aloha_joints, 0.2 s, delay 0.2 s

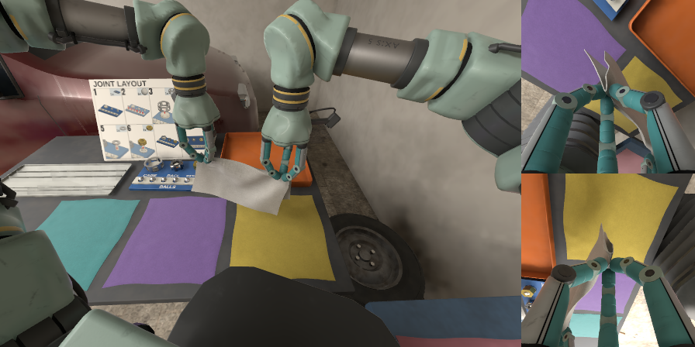R joints 111 1 -86 86 -107 118 47, 420 80 200, -4 0 -100, -100 1 4, 4, tips 0 -10 147, 8 6 147, -9 6 148. L joints -36 136 45 109 -83 96 17, 423 274 199, -4 0 -100, 100 -1 -4, 4, tips 0 10 147, 8 -7 147, -8 -6 148. Torso joints 241. Base. Head 18 42. Camera 105 28 483, 70 23 -67, 31 -95 0
[-0.629, 2.372, 0.793, 1.905, -1.457, 1.668, 0.289, 0.03, 0.000, 0.010, 0.147, 0.008, -0.007, 0.147, -0.008, -0.006, 0.148, 1.939, 0.023, -1.496, 1.502, -1.865, 2.064, 0.828, 0.03, 0.000, -0.010, 0.147, 0.008, 0.006, 0.147, -0.009, 0.006, 0.148, 0.241, 0.000, 0.000, 0.000, 0.314, 0.732]

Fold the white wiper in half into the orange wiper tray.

[-0.633, 2.379, 0.791, 1.892, -1.473, 1.647, 0.310, 0.00, 0.000, 0.006, 0.146, 0.007, -0.004, 0.147, -0.007, -0.004, 0.147, 1.944, 0.019, -1.510, 1.478, -1.884, 2.045, 0.798, 0.00, 0.000, -0.007, 0.145, 0.007, 0.004, 0.147, -0.007, 0.004, 0.147, 0.241, 0.000, 0.000, -0.001, 0.314, 0.732]
